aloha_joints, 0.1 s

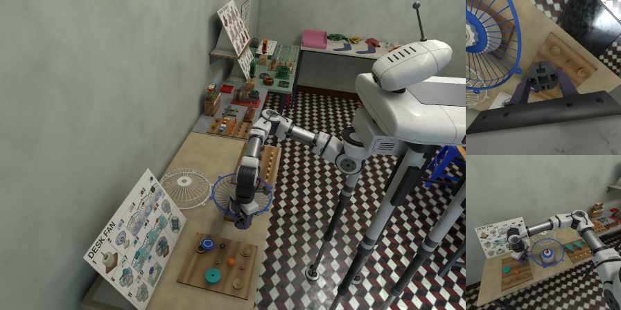R joints 28 100 -88 107 -80 89 45, 669 215 159, 0 0 -100, -57 82 -1, 51. Torso joints 648. Base. Camera 732 970 1044, -1 -79 -61, -100 -2 5
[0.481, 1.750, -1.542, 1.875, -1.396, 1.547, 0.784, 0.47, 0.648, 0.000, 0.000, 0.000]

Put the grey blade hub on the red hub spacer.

[0.622, 1.754, -1.484, 1.937, -1.370, 1.593, 0.435, 0.37, 0.648, 0.000, 0.000, 0.000]
